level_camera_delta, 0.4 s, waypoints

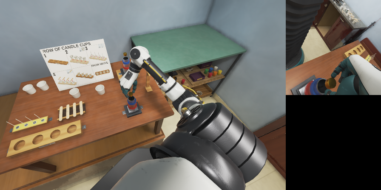R -70 543 434, 0 100 0, -67 0 -74, 17, tips 15 24 124, 15 69 125, 7 43 74, -10 40 66, -21 39 60. Base. Head -45 52. Camera 721, 0 79 62, 100 0 0

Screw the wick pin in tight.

R500501500500515500483t501511498i501488498m500500499r500499499l500500499 B500500500
